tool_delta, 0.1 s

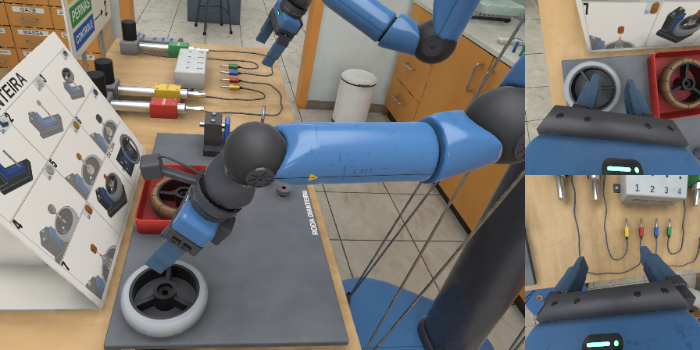R 44 369 1091, -42 89 18, -19 -28 94, 94. L -99 445 415, -52 85 10, 18 -1 98, 46. Camera 532, 6 59 81, 100 -10 0

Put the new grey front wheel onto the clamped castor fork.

R500500500 L492471502503500496500
